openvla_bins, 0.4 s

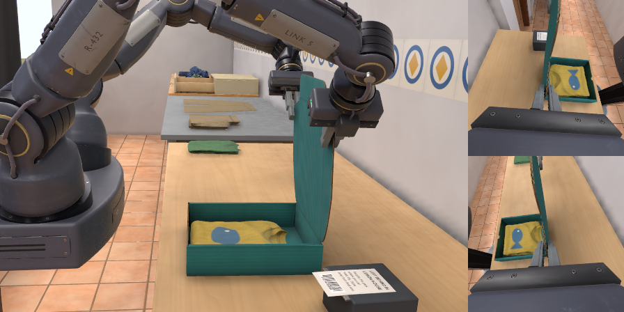R 175 -29 836, -6 51 86, 100 2 6, 7. L 149 -102 1124, 4 86 -51, -100 -1 -9, 7. Base. Camera 458, 3 -97 -25

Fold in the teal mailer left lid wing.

125 128 128 128 144 131 20 124 129 127 129 107 122 20 128 128 128
